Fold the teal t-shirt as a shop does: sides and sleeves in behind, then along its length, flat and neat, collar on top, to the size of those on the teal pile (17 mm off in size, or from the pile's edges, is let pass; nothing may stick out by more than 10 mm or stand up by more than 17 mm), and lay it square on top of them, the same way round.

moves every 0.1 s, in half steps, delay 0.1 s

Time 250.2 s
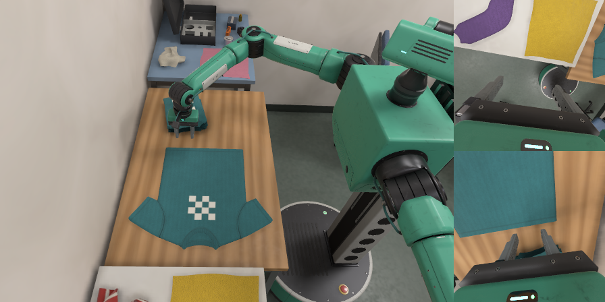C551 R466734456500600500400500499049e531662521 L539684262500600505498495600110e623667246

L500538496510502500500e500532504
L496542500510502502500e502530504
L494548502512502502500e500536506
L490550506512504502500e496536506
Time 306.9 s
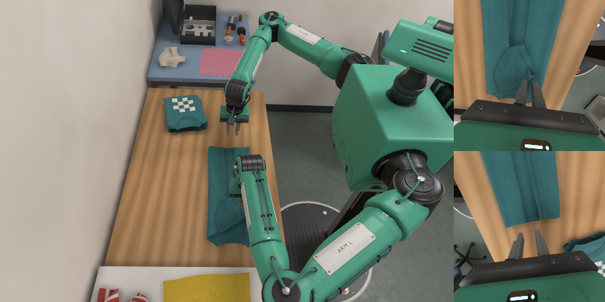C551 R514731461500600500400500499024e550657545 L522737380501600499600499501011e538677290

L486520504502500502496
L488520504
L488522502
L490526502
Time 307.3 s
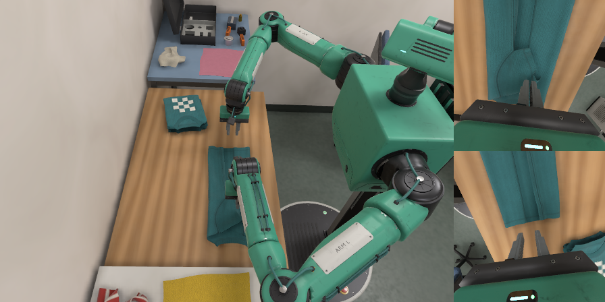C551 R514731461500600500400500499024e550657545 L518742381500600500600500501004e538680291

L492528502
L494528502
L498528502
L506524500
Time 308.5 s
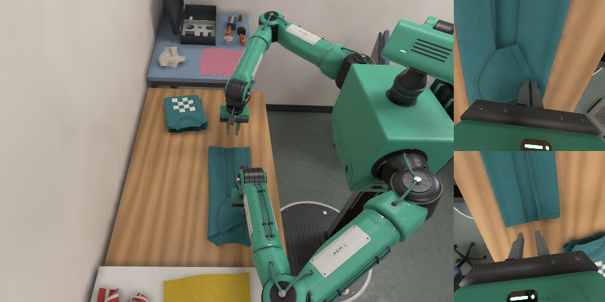C551 R514731461500600500400500499024e550657545 L524753381500600500600500501004e540686291

L518500499
L510498500
hold
hold
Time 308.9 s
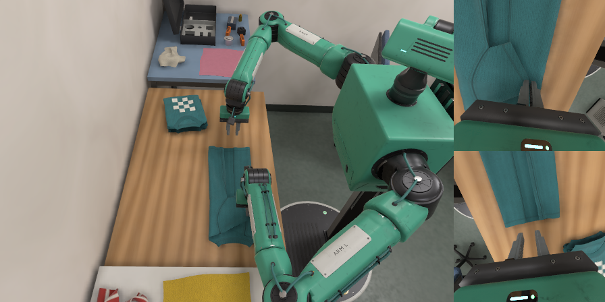C551 R514731461500600500400500499024e550657545 L528754380500600500600500501004e541686290

hold
L502496500
L504486498
L506474498500500500505
L508460500500494500500
L512450504500488500513
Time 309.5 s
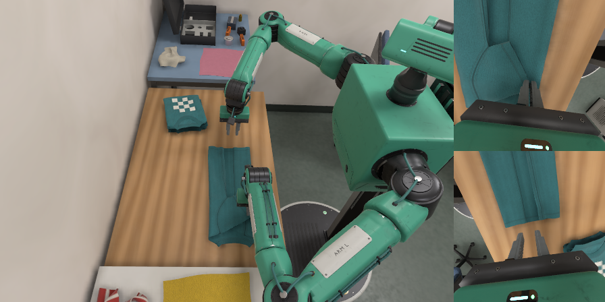C551 R514731461500600500400500499024e550657545 L529751380500600500600500501005e541685290

L516442507500482500500
L520440511500478500508
L525444515500478500500
L527450519500478500504
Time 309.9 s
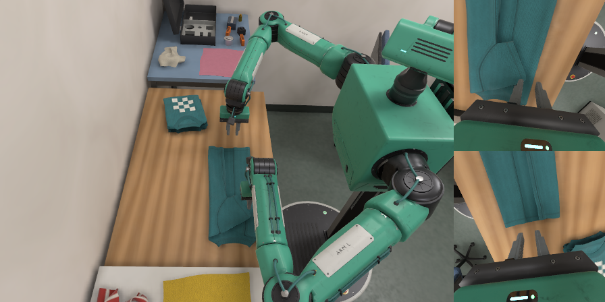C551 R514731461500600500400500499024e550657545 L531741381500600500599500511026e539681290

L523460517498482500500
L516470513498486500500
L510484508
L506494502
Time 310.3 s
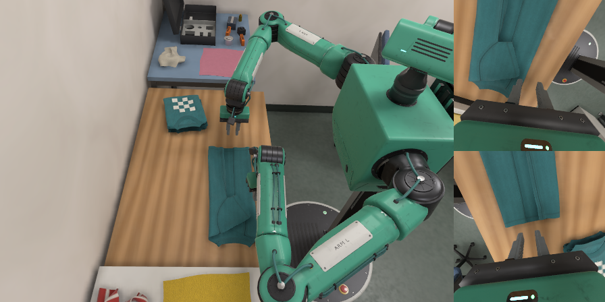C551 R514731461500600500400500499024e550657545 L536731386500600500597500526030e536679294

hold
hold
R496500500500506500503 L502500504500496500500
R492500502500514500500 L500500512500490500500
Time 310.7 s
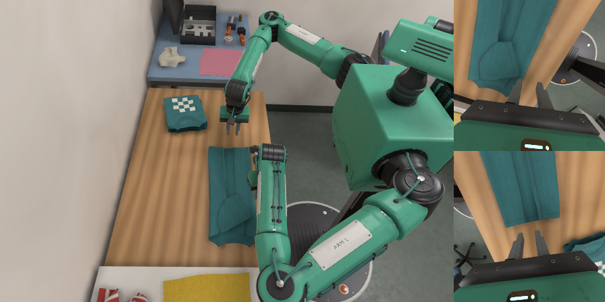C551 R514731461500600500400500499026e550657545 L536731386500600500596500527030e536679294

R486500502500522498500 L501500520500484500500
R482500503500526498500 L501498526500480502500
R478500501500530498500 L501498532500476502500
R478502501502532500500 L499500536500476502503
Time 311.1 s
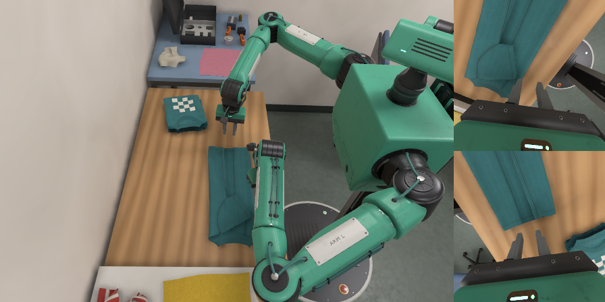C551 R511731461501600499401501516027e550658544 L536731391499600499592501539030e534680298

R478502501502534498503e488498488 L499500538500474502500e481506539
R480504501500534498504e490498490 L499500540500474504500e479502543
R480504501500534500500 L499500542500474504500
R482506501500534500500 L500502544500474502500
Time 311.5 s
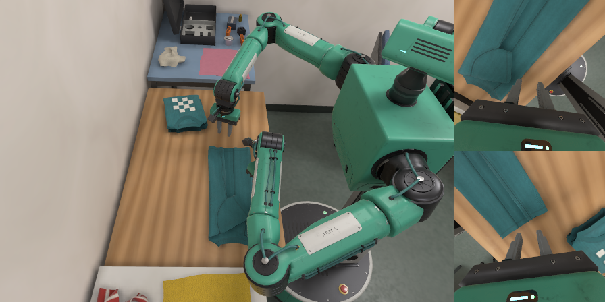C551 R506732462503600500408503539031e548658542 L535731399498600499583502555033e530681307

R482506499500534498500 L500502546500474502500
R484506499500534498500 L498502548500474502500
R486506496500534500500 L498502548500476502500
R488506496500534500503 L498502548500476502503
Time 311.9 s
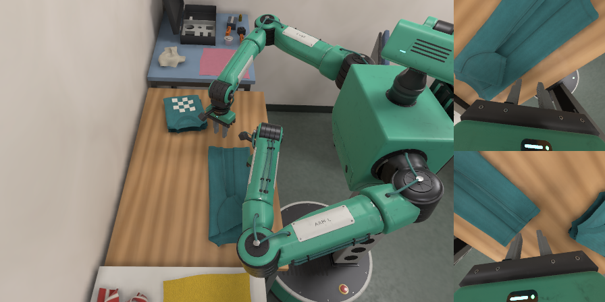C551 R502734462503600499420503560031e546659541 L535732409497600498571503570033e526683318

R488508496500534498500 L498502550502474502500
R488508496500534498500 L496502552502474504500
R490510494500534498500 L496502552500474504500
R492508494500534498500 L498504552500474502500
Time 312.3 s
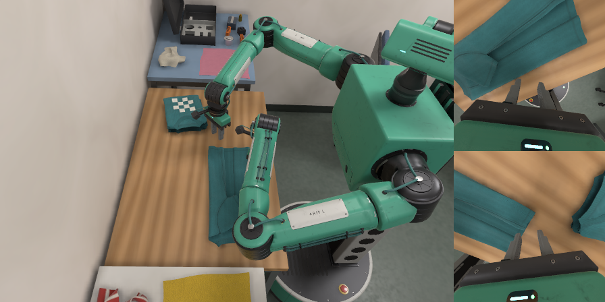C551 R499736461504600498438504578034e545660540 L534733420496600498557504582036e524685329

R494508492500534498500e490502488 L498506556500472502500
R494508492500534498500 L496508556500470504500
R496512492498534496500 L494514560500468506500
R496514492498534496500 L494520562498466506500
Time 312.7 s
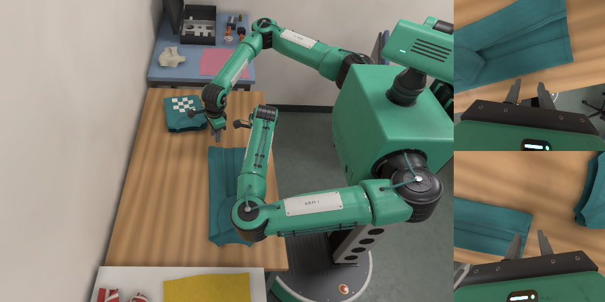C551 R497738460506600496459506591034e543661538 L533735432495600496539506592036e523687342

R496516492498534496500 L494524566498466506500
R496516492498534496500 L494526568500466506500e509510572
R498516492500532496500 L492526566500468506500
R500514492500528496500 L492524560500472506500
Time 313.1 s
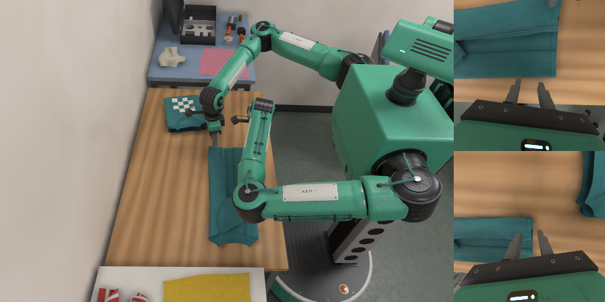C551 R496742459508599493483508598034e543664537 L531740446493599493515508599036e525690357

R500512492500524496500 L496520550500478504500
R500508494498518498500 L499514536500484502500
L501508520500490502500
hold
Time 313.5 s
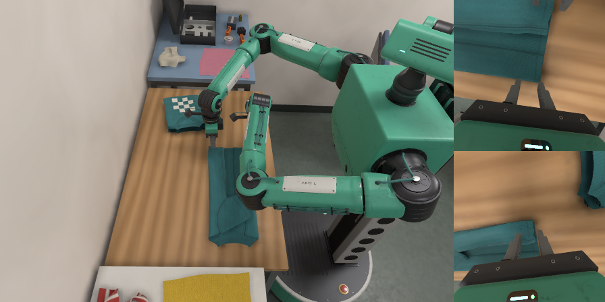C551 R495745458509599491499509600034e542666536 L530744456492599491499509600036e528692368

hold
hold
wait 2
R502496498 L500496498
hold
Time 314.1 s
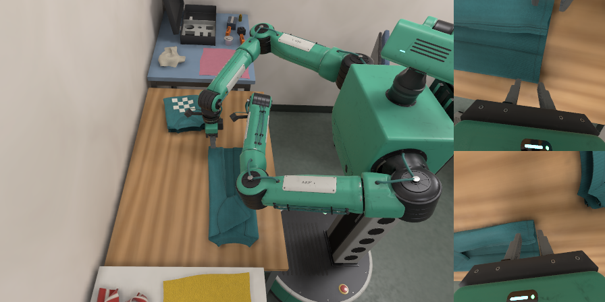C551 R495745458509599491499509600034e542666536 L530745456491599491499509600036e528693369

hold
hold
R502502496 L500502502
R502506496 L498508506
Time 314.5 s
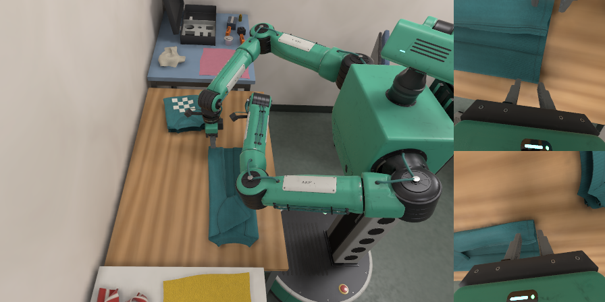C551 R495744458509599491499509600034e542666536 L529744456491599491499509600036e528693369

R502512496 L498514508
R500516498 L496518510
R502522498 L498522508
R502524498 L500524504
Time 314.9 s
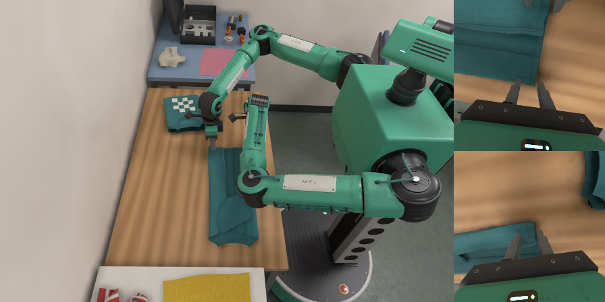C551 R495747457509599491499509600034e542667535 L528748458492599491499509600036e529694371

R502524496 L500526500
R502522496 L502522500
R502520498 L502518498
R502516500 L502514498
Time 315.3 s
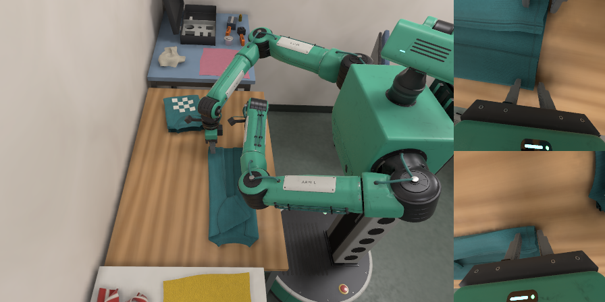C551 R495752457509599491499509600034e541670535 L528753459491599491499509600036e530696372

Re496500494
hold
L502498500
hold
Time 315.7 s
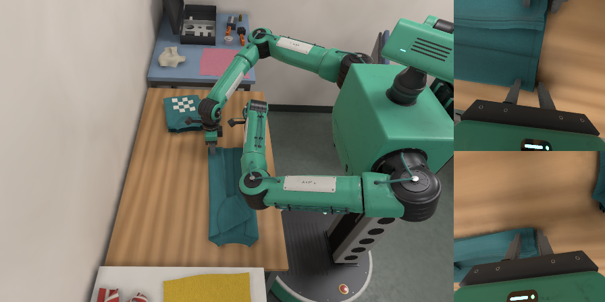C551 R495754457509599491499509600034e541670534 L528755458491599491499509600036e530697372

hold
hold
L502500498
L502502498
hold
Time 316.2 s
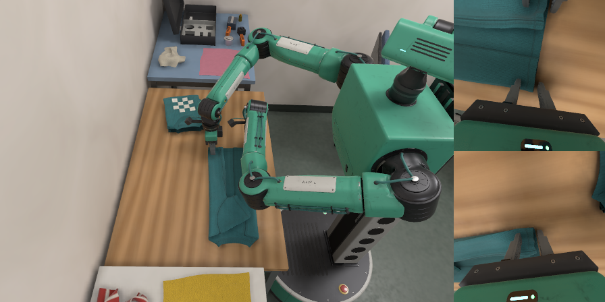C551 R495754457509599491499509600034e541670534 L528755459491599491499509600036e530697372

L502500498
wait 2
R502500496502500500497 L502500496502500500495
R502500494 L502500494502500500489
R502498494500500500493 L502500492500500500500
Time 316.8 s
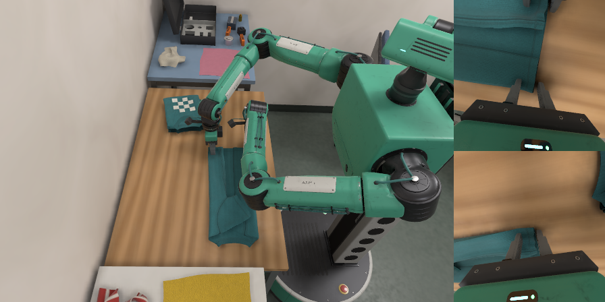C551 R495755457509599491499509600031e541670534 L528756458491599491499509600026e530697371

R502498494500500500490 L500500494500500500494
R502500494 L500500494
R502500494500500500493 L502500492500500500495
R502498494 L502500492
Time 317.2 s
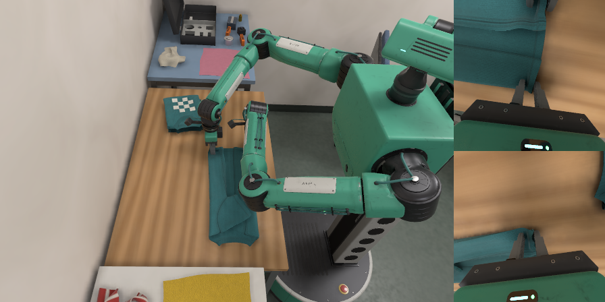C551 R495754456509599491499509600015e540670533 L528755457491599491499509600015e530698370

R502500494500500500495 L502500492500500500495
R502500492 L502500492
R502500492500500500497 L500500492500500500496
R502500492 L500500492
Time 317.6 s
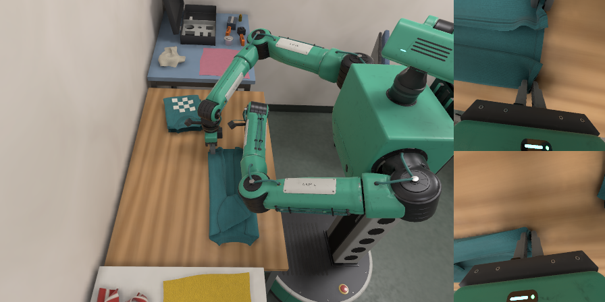C551 R495754455509599491499509600004e540670533 L528755456491599491499509600006e530698369

R502500492 L502502492
L502502492
R502500492 L502502492
hold
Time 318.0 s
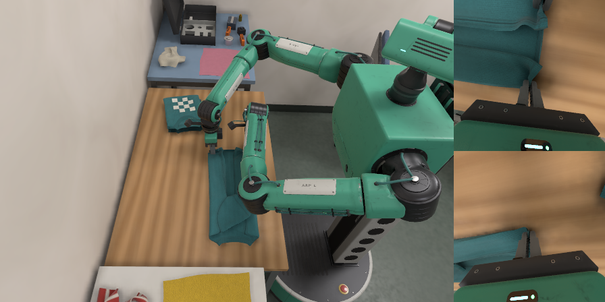C551 R495754454509599491499509600004e539670532 L528755455491599491499509600005e530698368

hold
hold
R502490496 L502492496
R502480494 L502482492
R502468490 L502470488e490482492
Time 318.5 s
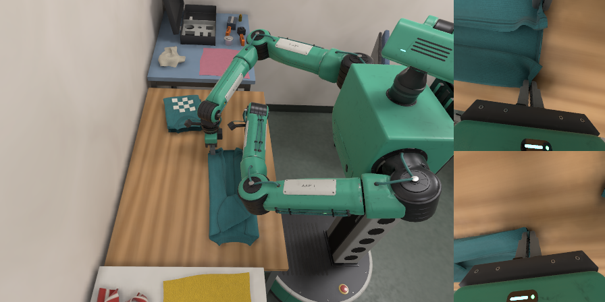C551 R495754453509599491499509600004e539670532 L528755455491599491499509600005e530698368

R504462486 L501462484
R503456484 L501456482
R501452480502500500500 L503454480
R501452478504500500500 L503454478502500500500
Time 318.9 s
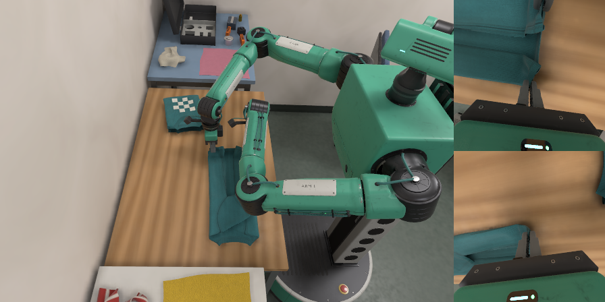C551 R495747451509599491499509600004e539667532 L528748452491599491499509600005e527694365

R503454474 L503454474504500500500
R503454472504500500500 L503454472504500500500
R503456470504500500500e483474477 L503456470504500500500e489478470
R503458470504500500500 L503460470e485464467
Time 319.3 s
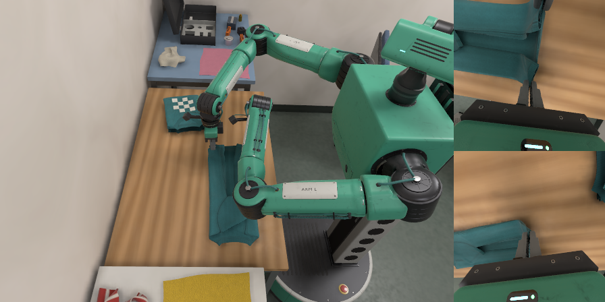C551 R495737446509599493499507600004e536663529 L528738447491599494499506600005e525691360

R503460468504500502500 L503462468504500500500e483454465
R503464466504500500495 L505466466504500500500e487464460
R505466464504500500500 L503468464504500500500
R503468462504500500500 L503468464504500500500
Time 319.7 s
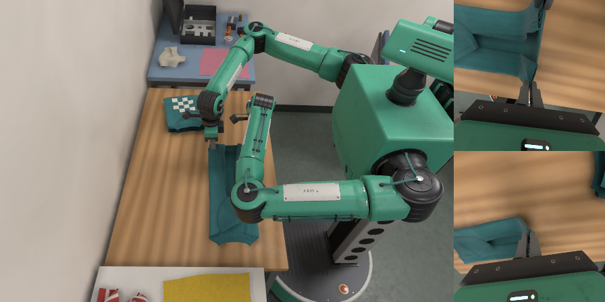C551 R496730440509600496499504600003e533658524 L529731441491600497499503600005e522683352

R503468460506500500500 L505470462504500500500
R503470460506500500500 L505472460504500500500
R504472456506500502500 L503474458504500500500
R504474456504500502500 L502474454504500500500
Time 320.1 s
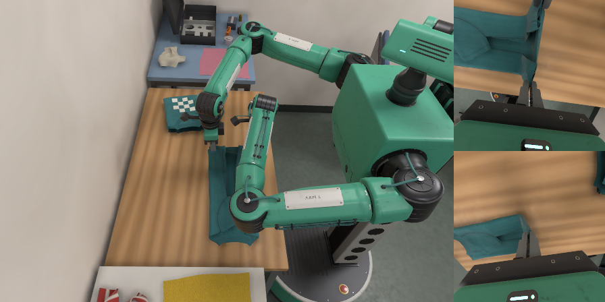C551 R496723432509600500499500600003e529655516 L529724434491600500499500600005e522681344

R504476454504500500500 L504476454506500500500
R504478456506500500500 L504480456
R505482458 L505484458504500500500
R503486466504500500500 L503486466
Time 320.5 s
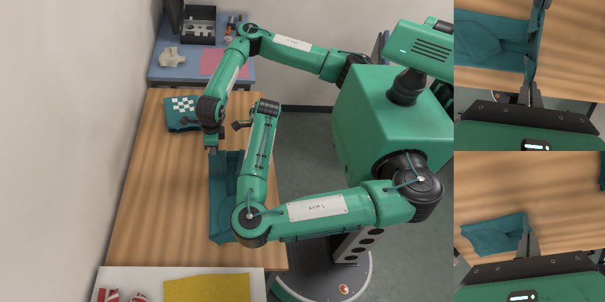C551 R496719423509600503499497600003e525652508 L529720425491600503499497600005e522680333

R503490474 L503490474502500500500
hold
R502496496 L502498496
hold
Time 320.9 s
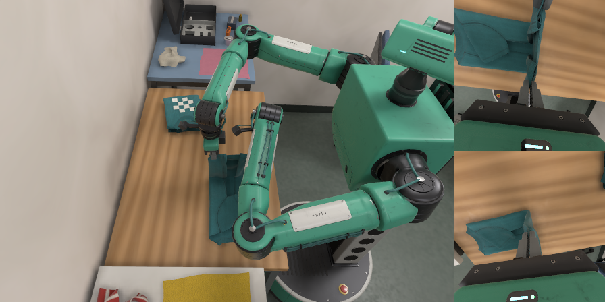C551 R496717418509599505499495600003e523651502 L529718419491599505499495600005e523680327

L502498500
hold
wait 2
B500502500
B500511500
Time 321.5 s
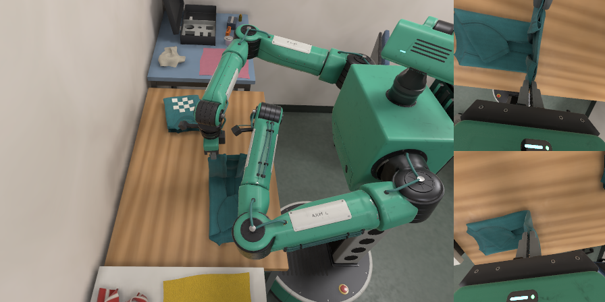C551 R496717418509599505499495600003e523651502 L529718419491599505499495600005e523680327

B500526500
B500541500
B500547500
B500541500
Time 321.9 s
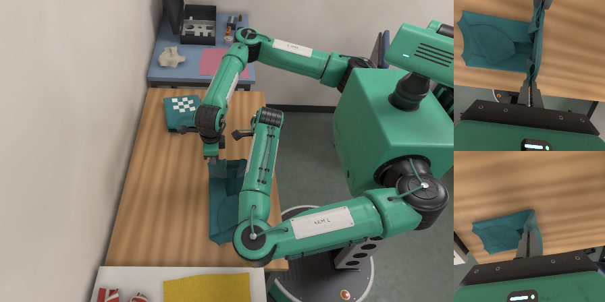C551 R496717409509600504499496600003e523651492 L530718411491600504499496600004e523680317

B500527500
hold
hold
hold
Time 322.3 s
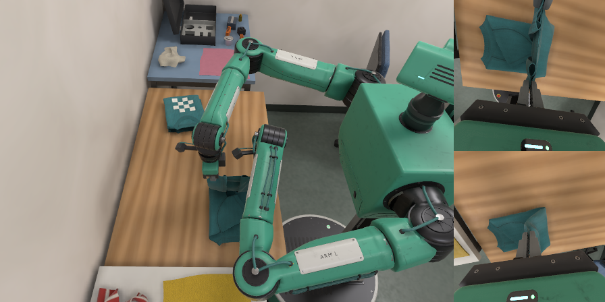C551 R497717395509599506499494600003e523651480 L530718396491599506499494600004e523680305

hold
hold
hold
hold
